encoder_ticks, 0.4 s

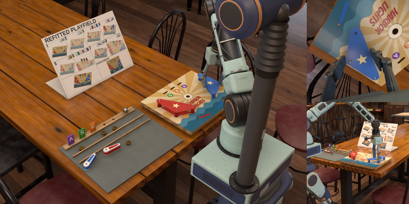R joints 31 50 -23 89 29 44 -30, 429 -403 71, 6 -1 -100, 59 81 3, 73. Torso joints 365. Base. Camera -446 907 1154, 55 -57 -61, -72 -69 0
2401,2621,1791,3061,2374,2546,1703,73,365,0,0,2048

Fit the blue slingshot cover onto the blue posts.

2401,2622,1791,3059,2373,2551,1704,89,365,0,0,2048
